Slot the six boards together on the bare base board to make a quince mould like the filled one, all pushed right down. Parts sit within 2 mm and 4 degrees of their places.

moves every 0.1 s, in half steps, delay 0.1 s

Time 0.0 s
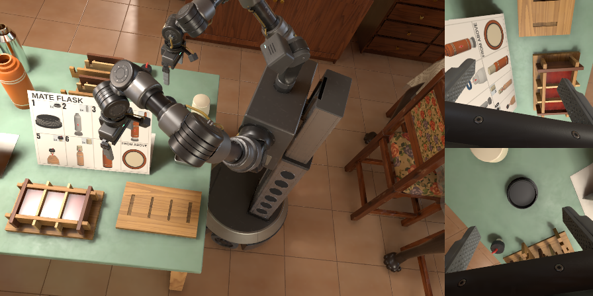C559 R489762483500600500465500406110e537681525 L455742389500600500465500406110e509674356

hold
R500498500 L500498500
R500492500e500492500 L500492500e500492500
R500482500e500482500 L500482500e500482500
R500472500e500472500 L500472500e499472498
R503464501e500464500 L503464501e499464498
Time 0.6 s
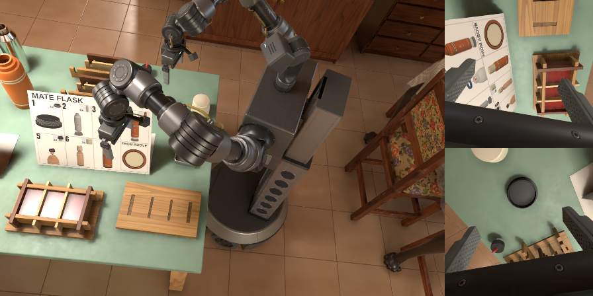C559 R489761483500600500465500406110e537680525 L454740389500600500465500406110e509673357

R503456501e500456500 L503456501e500456500
R500448500e502450499 L500448500e501450504
R500440500e505448496 L500440500e503446508
R500444500e503450497 L500444500e502450506
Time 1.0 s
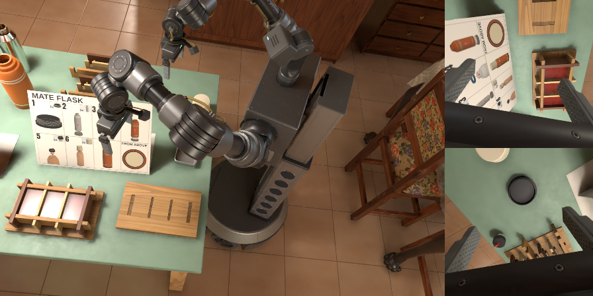C559 R489752483500600500465500406110e538672525 L455732389500600500465500406110e509665357

R500452500e502454499 L501450502e501452502
R500456500e498456501 L500456500e499454498
R500452500e500452500 L500452500e500452500
R500452500e500452500 L500454500e499454498
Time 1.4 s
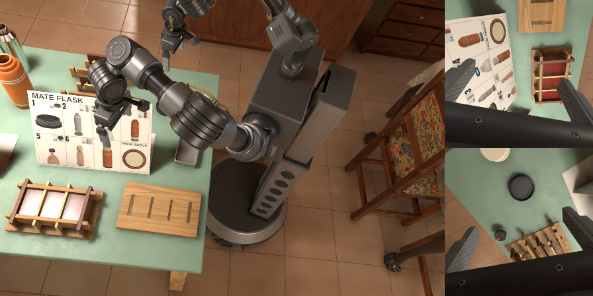C559 R489742483500600500465500406110e538662524 L455722389500600500465500406110e510655358

R501452502e500452500 L500452500e500454500
R503452501e500452500 L502452499e500452500
R500454500e500452500 L500452500e500452500
R500454500e500454500 L501452502e500452500
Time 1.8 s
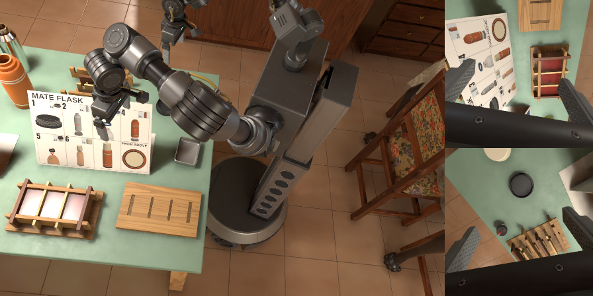C559 R489733483500600500465500406110e538653524 L454712389500600500465500406110e510646358

R500454500e498454501 L500454500e500454500
R500452500e500454500 L500452500e500452500
R500452500e500452500 L500454500e499454498
R502452499e500452500 L501452502e500454500
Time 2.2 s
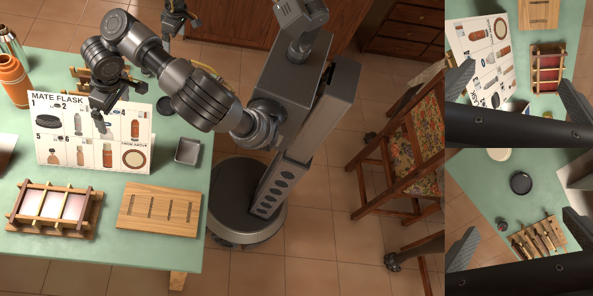C559 R489722483500600500465500406110e538642524 L454702389500600500465500406110e510634358

R502454499e500454500 L502454499e499454498
R500454500e500454500 L500452500e500452500
R501454502e500454500 L500454500e500452500
R501452502e500452500 L501452502e501452502
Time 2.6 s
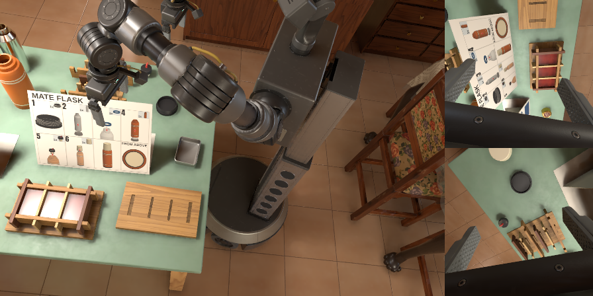C559 R489715483500600500465500406110e538635524 L455694389500600500465500406110e510628357

R501452502e500454500 L503454501e500454500
R500454500e500454500 L500454500e500454500
R500454500e500454500 L500454500e500454500
R500456500e500454500 L500454500e500454500
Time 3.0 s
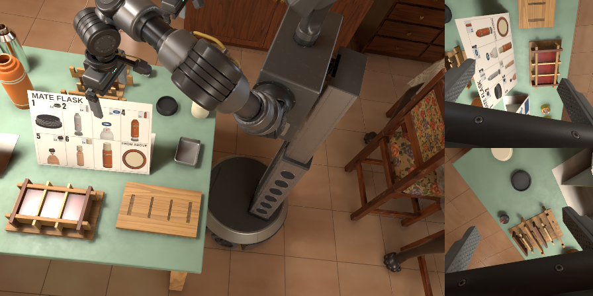C559 R489705483500600500465500406110e538626524 L455685389500600500465500406110e510618358

R500454500e500454500 L500452500e500454500
R500454500e500454500 L500454500e499454498
R502454499e500454500 L500454500e499454498
R502456499e498454501 L503458501e499456496
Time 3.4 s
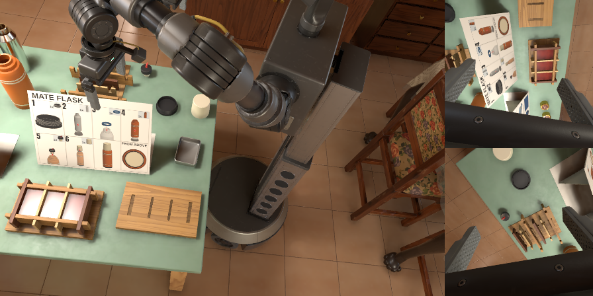C559 R489697483500600500465500406110e538617524 L454676389500600500465500406110e510610358

R500464500e495458504 L500464500e497458492
R500474500e495468504 L500474500e495468493
R500482500e497480503 L500482500e499480496
hold
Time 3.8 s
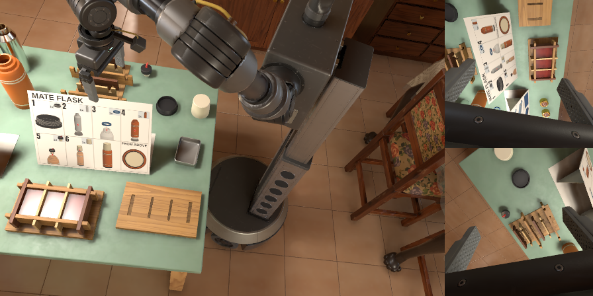C559 R489689483500600500465500406110e537609525 L455669389500600500465500406110e509601356

hold
hold
hold
hold
B500500504
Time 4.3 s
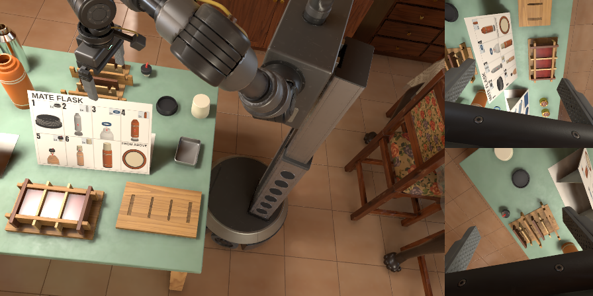C559 R489688483500600500465500406110e537608525 L455668389500600500465500406110e509601356

B500500512
B500500522
L500500496 B500500530
B500500538
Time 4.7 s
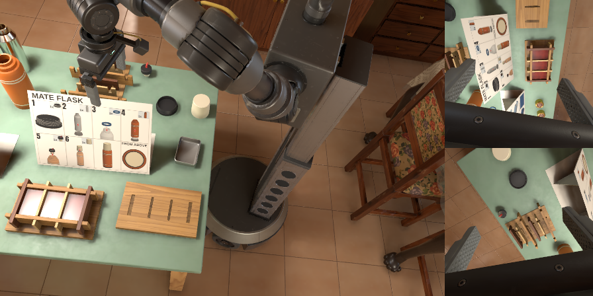C559 R487688479500600500469500405110e535608523 L457668384500600500469500405110e512601354

B500500547
B500500555
R501500497 L502498499 B500500561
L504498499 B500500567
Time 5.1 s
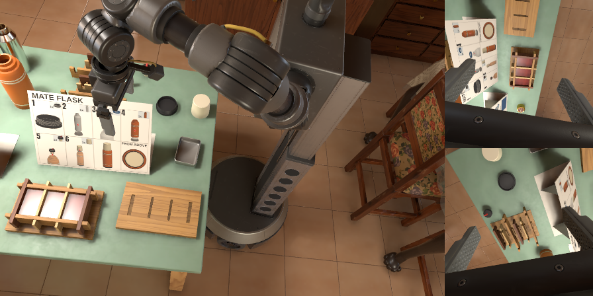C559 R484688463500600500482500402110e525608514 L467668364500600500482500402110e524601344

B500500572
B500500577
B500500581
L502500499 B500500583
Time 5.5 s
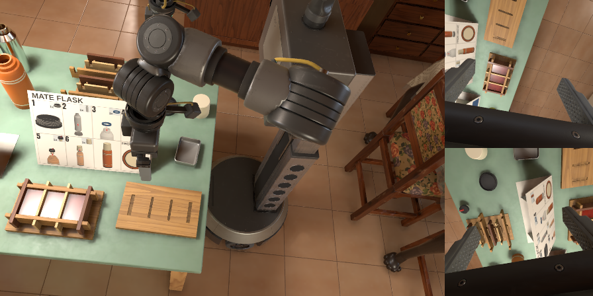C559 R483689435500600500506500400110e510608493 L490668335500600500506500400110e554601328

R502498499 B500500585
B500500587
B500500587
L502498499 B500500586
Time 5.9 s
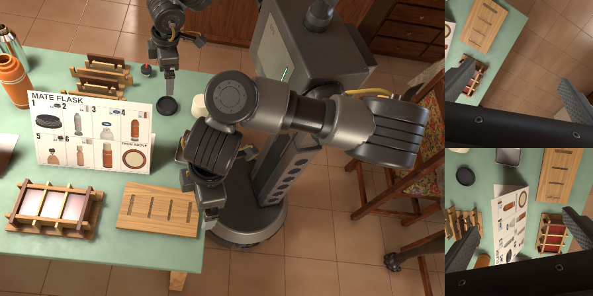C559 R488688410500600500528500404110e503608476 L517668315500600500528500404110e576601322

B500500583
L501498502 B500500582
B500500576
B500500571
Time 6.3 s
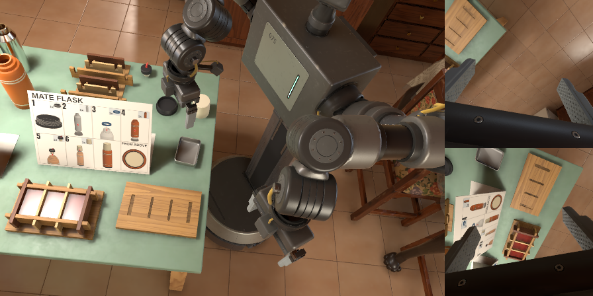C559 R499688385500600500550500413110e498608452 L550668299500600500550500413110e607601321

B500500568
B500500562
B500500554
R498500501 L498500501 B500500547
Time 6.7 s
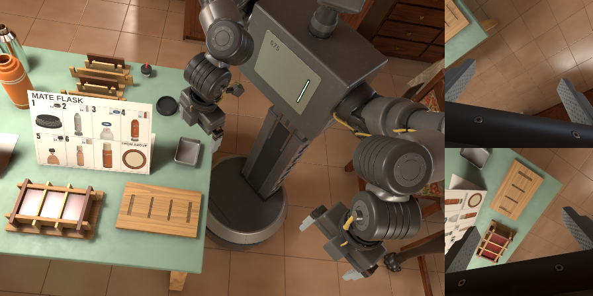C559 R512688368500600500565500424110e498608433 L578668293500600500565500424110e631601325

B500500540
R497500503 L494498502 B500500531
R497500503 B500500521
B500500513
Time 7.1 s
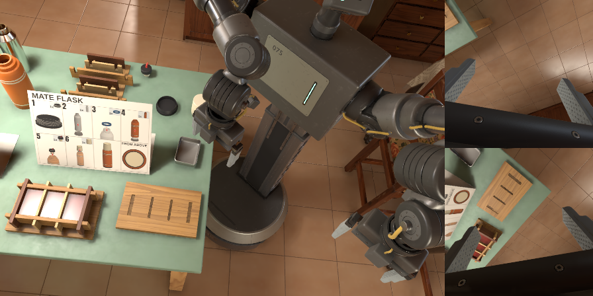C559 R521688359500600500573500432110e501608421 L595668292500600500573500432110e645601330

R494500502 L496500501
L496500501
hold
hold
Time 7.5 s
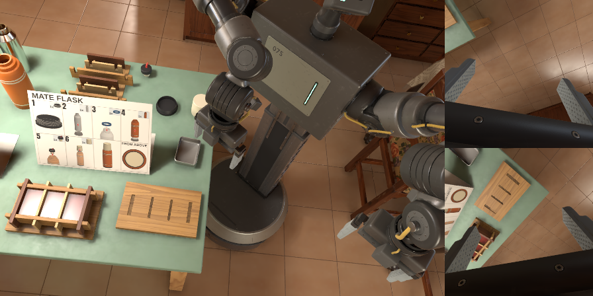C559 R522688358500600500574500433110e501608419 L597668292500600500574500433110e647601331

hold
hold
R482514520500508500460
R462530542500518500460
R440544563500540500460
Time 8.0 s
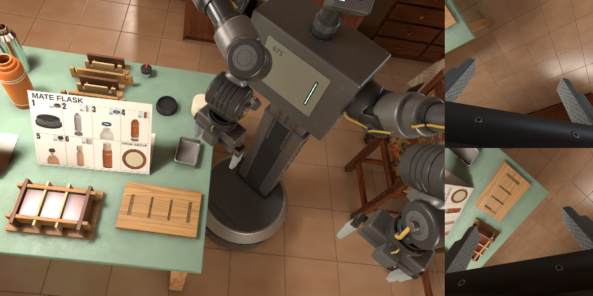C559 R521689359500600500573500432110e499608420 L597668292500600500574500433110e647600331

R428550571500560500460
R425552574499574498460
R430550570501578497460
R434544565502580499461
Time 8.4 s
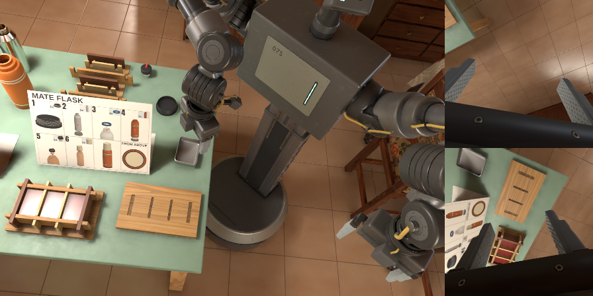C559 R508699372500600500545500411062e482613428 L596668292500600500574500433110e647601331

R439542561502582499500
R440540556500582500500
R440538556502580499500e449530553
R440536556502580499500e455526553
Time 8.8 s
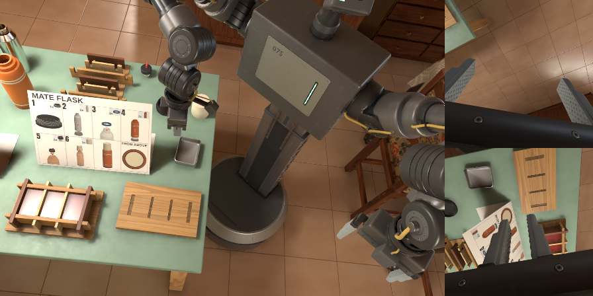C559 R496707384501600500492500400023e468621438 L597668292500600500574500433110e647601331

R441534554502580499500
R444534550500580500500
R446534550502578499500
R446532550502580499500
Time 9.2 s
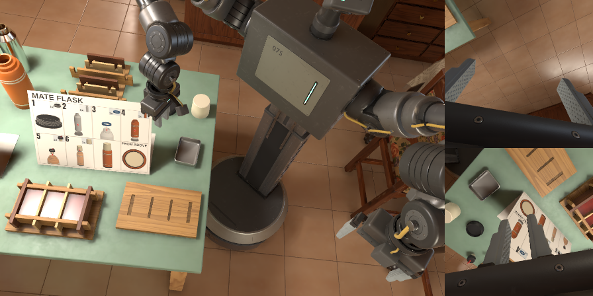C559 R484714394502600500442501419023e459627449 L596668292500600500574500433110e647600331

R444530550502580499500
R445530552503580501500e474526556
R445528552503578501500e478524557
R445528552502580499500e480526561
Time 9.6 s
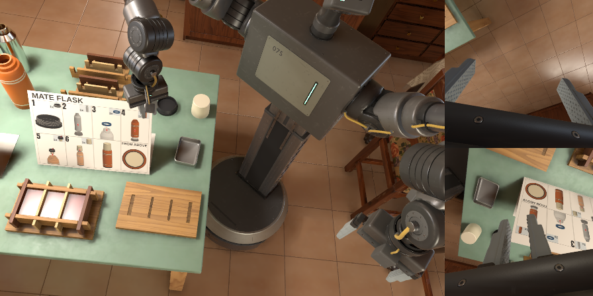C559 R474720404502600500408502460023e453634460 L596668292500600500574500433110e647600331

R446528550502580499500
R444528550502580499500
R445528552503580501500
R442530556503580501500
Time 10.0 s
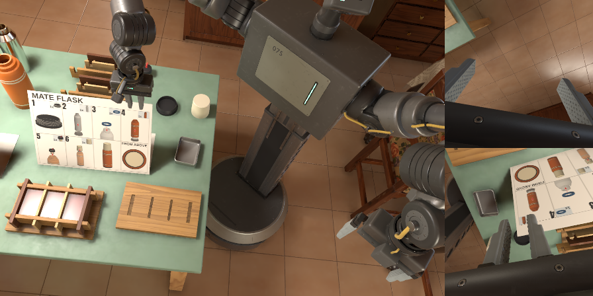C559 R463726414503600500401503513023e449639471 L596668292500600500574500433110e647601331

R444532557503578501500
R443534559503580501500e493530562
R444536561502580499500
R442536562502580499500
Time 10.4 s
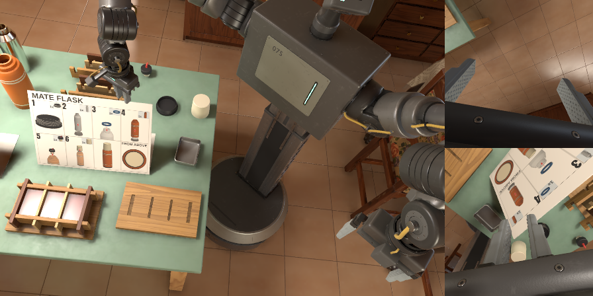C559 R452732425503600500422502562023e446646483 L596668292500600500574500433110e647601331

R441540566503578501500
R440546573503580501500
R439552578503578501500
R439558582503572501500e508540561
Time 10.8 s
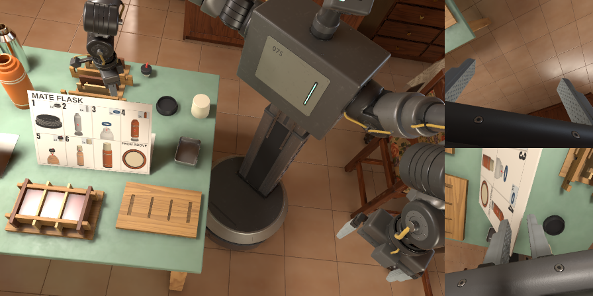C559 R440740437503600500465501594023e446654495 L596668292500600500574500433110e647601331

R439560584501562502500
R441562583501538502500
R444566585
R446568584501502502500
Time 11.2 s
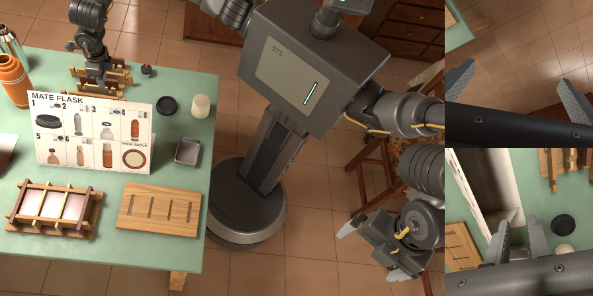C559 R428752454503600499506501600023e448662507 L596668292500600500574500433110e647601331

R445570582
R444570580e509544531 Le500500500
R445570582501498504500e506544523
R446572579e506542515 Le500500500
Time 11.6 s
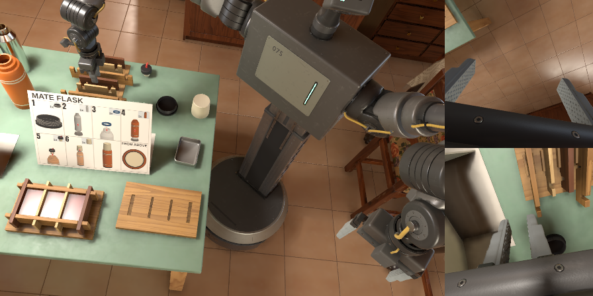C559 R418765470502600500507500600023e450670514 L596668292500600500574500433110e647601331

R447570575
R450566567499500503500
R456554554
R465540538
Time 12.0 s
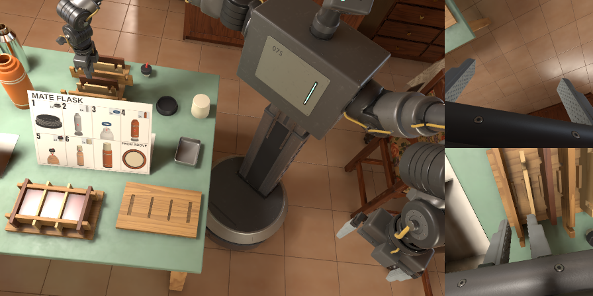C559 R407779485501600500507500600023e450677514 L596668292500600500574500433110e647601331

R475528526
R485518516
R491512510
hold
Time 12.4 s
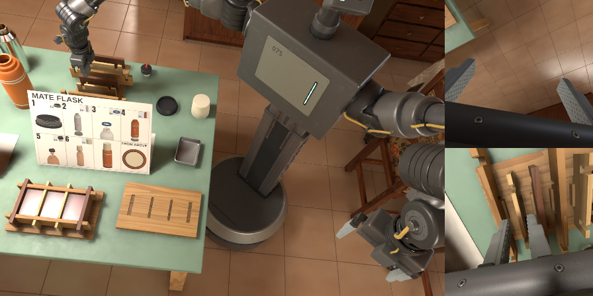C559 R402785491501600500507500600023e449681511 L596668292500600500574500433110e647601331

hold
hold
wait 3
R501498497
hold
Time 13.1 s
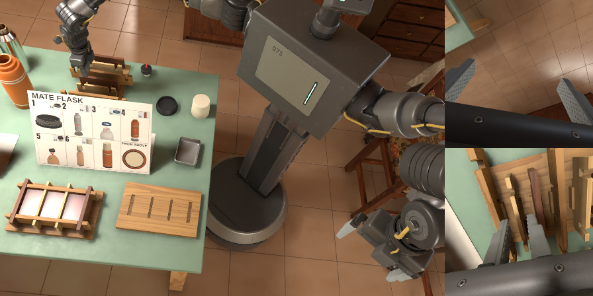C559 R401786492500600500507500600023e449681511 L596668292500600500574500433110e647601331

hold
hold
R519524495501500502500
R537550491
R541582491
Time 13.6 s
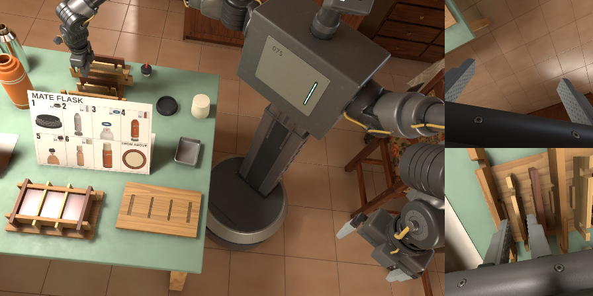C559 R402787491500600500507500600023e449681511 L596668292500600500574500433110e647601331

R529594492500498500500
R517590494
R506572498
R500550500
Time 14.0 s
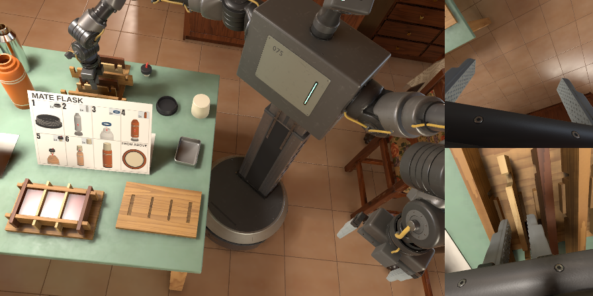C559 R409804490500600500506500600023e448689508 L596668292500600500574500433110e647601331

R500532500
R500514500
hold
hold
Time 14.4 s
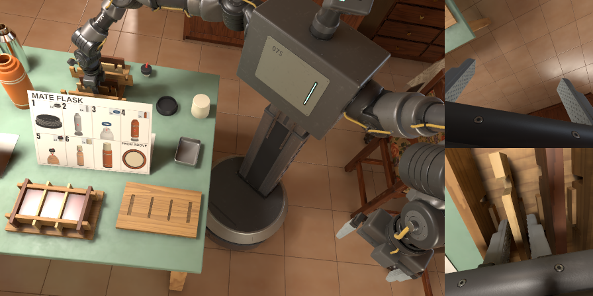C559 R409811490500600500506500600023e448695504 L596668292500600500574500433110e647601331

R500500500500500500477
hold
hold
hold
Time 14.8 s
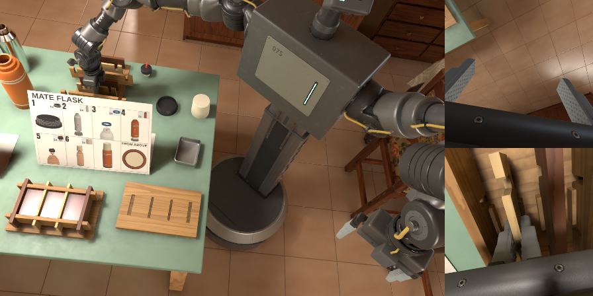C559 R408811490500600500506500600008e448695504 L596668292500600500574500433110e647601331

hold
hold
R500468500
R500436500
R500400500
